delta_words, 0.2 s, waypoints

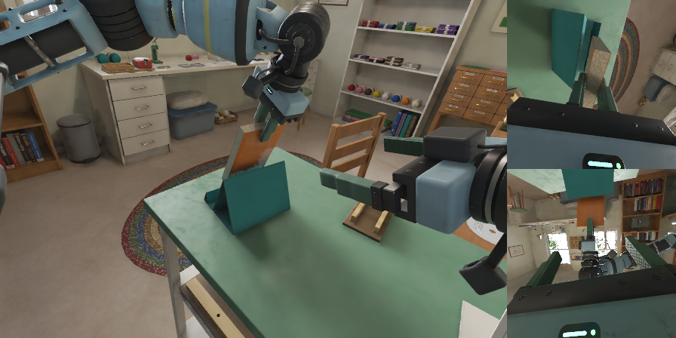R 152 147 278, -47 31 83, -83 16 -53, 110. L 32 210 498, -22 92 31, -54 -39 75, 20. Base. Camera 429, 4 52 85, 100 -7 0

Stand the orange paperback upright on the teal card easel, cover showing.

R left 1 tipaway 1 L right 0 close 19 B500500500
